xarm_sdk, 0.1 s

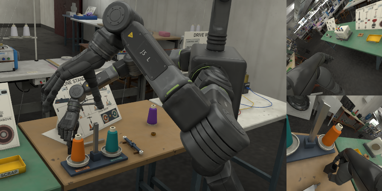R 545 -91 55, 0 0 -100, 5 100 0, 22, tips 15 21 124, 15 73 125, 6 43 73, -10 40 66, -21 39 59. L 333 433 452, 0 -1 -100, -96 -29 1, 96, tips 15 12 123, 21 -106 124, 4 -106 125, -13 -107 122, -28 -104 102. Base. Camera 93 1070 711, 12 -94 -32, -99 -15 7
right.set_servo_cartesian([544.6, -91.0, 55.2, 179.8, 0.0, 177.2])
right.set_gripper_position(195)
right.move_thumb(15.0, 21.0, 124.0)
right.move_index(15.3, 72.6, 125.2)
right.move_middle(6.1, 43.4, 73.2)
right.move_ring(-9.6, 40.0, 65.5)
right.move_little(-21.0, 39.0, 59.2)
left.set_servo_cartesian([332.8, 432.9, 451.9, 179.7, -0.3, -72.9])
left.set_gripper_position(850)
left.move_thumb(15.0, 12.0, 123.1)
left.move_index(21.1, -105.7, 124.2)
left.move_middle(4.0, -106.2, 125.3)
left.move_ring(-12.6, -106.9, 121.5)
left.move_little(-28.1, -104.4, 102.2)
base.move(0.0, 0.0, 0.0)

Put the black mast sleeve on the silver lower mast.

right.set_servo_cartesian([544.4, -91.2, 48.9, 179.8, -0.1, 177.2])
right.set_gripper_position(234)
right.move_thumb(14.9, 18.3, 124.3)
right.move_index(15.2, 75.1, 125.4)
right.move_middle(5.7, 43.5, 74.1)
right.move_ring(-9.6, 40.1, 66.4)
right.move_little(-20.7, 38.6, 60.0)
left.set_servo_cartesian([332.6, 432.8, 452.0, 179.7, -0.3, -72.9])
base.move(-0.1, 0.0, 0.0)
